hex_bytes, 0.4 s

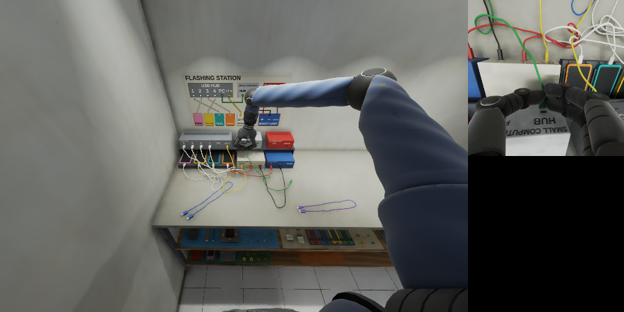R 61 623 800, -11 99 11, -99 -11 2, 0, tips 0 -14 158, 15 6 159, -15 12 161. Base. Camera 755, 0 65 76, 100 0 0

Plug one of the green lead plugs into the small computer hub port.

83B7F37FD718624775FFF8008167F28007EA7F98007F07F8800800800
